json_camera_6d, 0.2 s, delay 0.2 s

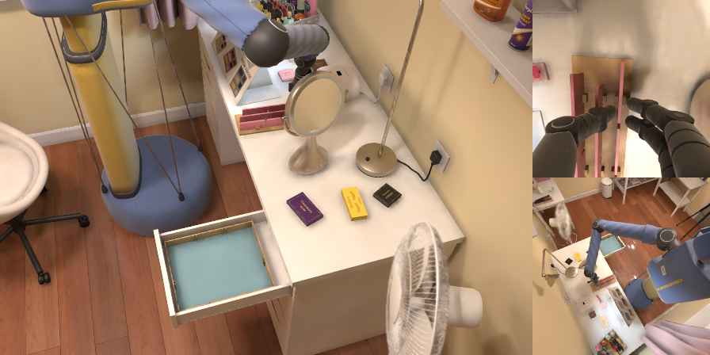R 126 -243 1960, -3 64 77, 21 76 -62, 13, tips 0 -19 177, 15 17 178, -15 17 178. Base. Camera 1558, 2 -63 -77
{"arm": {"position": [0.126, -0.243, 1.960], "rotation": [0.978, -0.144, 0.153, 0.208, 0.759, -0.617], "gripper": 0.013, "thumb": [0.000, -0.019, 0.177], "index": [0.015, 0.017, 0.178], "middle": [-0.015, 0.017, 0.178]}, "base": [0.000, 0.000, 0.000]}

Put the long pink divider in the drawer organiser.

{"arm": {"position": [0.125, -0.235, 1.970], "rotation": [0.978, -0.146, 0.149, 0.208, 0.759, -0.617], "gripper": 0.014, "thumb": [0.000, -0.019, 0.177], "index": [0.015, 0.018, 0.178], "middle": [-0.015, 0.018, 0.178]}, "base": [0.000, 0.000, 0.000]}
